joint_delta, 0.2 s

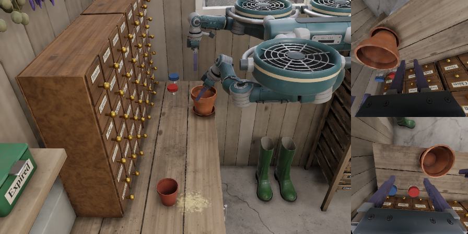R joints 94 45 -80 62 -94 102 -164, 421 -315 222, 0 0 -100, 0 100 0, 80. L joints 78 -3 -84 82 -128 80 -117, 404 -104 158, 45 -21 -87, 39 92 -2, 22. Torso joints 628. Camera 412 1024 894, 8 -79 -60, -100 -6 -5

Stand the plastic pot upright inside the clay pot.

L494618501604495507533500
